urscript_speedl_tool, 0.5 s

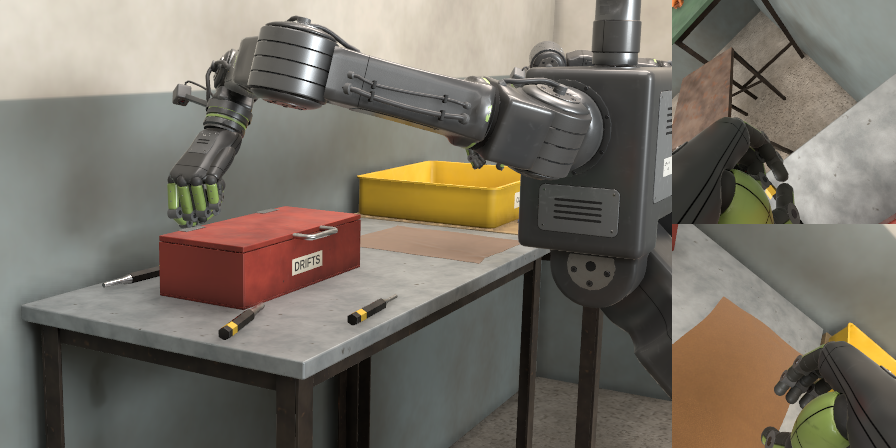R 299 217 1915, 0 100 0, -85 0 53, 32, tips 15 23 124, 21 70 126, 4 70 125, -12 71 122, -27 73 109. L -188 252 1366, 8 99 13, 55 -16 82, 0, tips 18 -37 106, 19 -55 108, 6 -43 69, -10 -41 62, -21 -40 56. Base. Camera 383, 0 18 98, 100 -1 0

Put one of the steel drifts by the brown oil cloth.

speedl(in_tool([0.001, -0.001, -0.001, 0.00, 0.00, 0.00]), a=5) # right
rq_move(170) # right
set_thumb([0.000, 0.000, 0.000]) # right
set_index([0.000, 0.000, 0.000]) # right
set_middle([0.000, 0.000, 0.000]) # right
set_ring([0.000, 0.000, 0.000]) # right
set_little([0.000, 0.000, 0.000]) # right
speedl(in_tool([-0.040, -0.012, 0.045, 0.06, -0.07, 0.70]), a=5) # left
rq_move(206) # left
set_thumb([-0.001, 0.014, -0.002]) # left
set_index([-0.002, -0.015, -0.001]) # left
set_middle([0.000, -0.001, 0.006]) # left
set_ring([0.000, 0.000, 0.005]) # left
set_little([0.000, 0.001, 0.002]) # left
set_base([0.000, 0.000, 0.000])
